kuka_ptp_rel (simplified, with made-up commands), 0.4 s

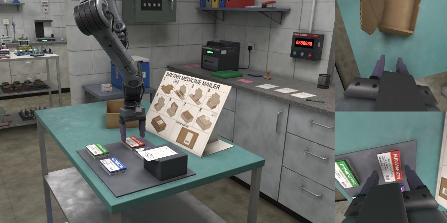R joints -4 56 -61 98 -28 -41 -22, 165 -317 49, 0 0 -100, 91 41 0, 74. L joints 3 79 -76 122 -17 -21 11, 123 270 176, 1 -37 -93, -100 -2 0, 34. Torso joints 756. Base. Camera 129 -1635 560, 13 95 -29, 99 -13 1

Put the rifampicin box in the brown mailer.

R: PTP_REL {A1 0.63, A2 -3.26, A3 -0.98, A4 -5.85, A5 2.15, A6 2.00, A7 -3.00}
R: GRIP(69.4)
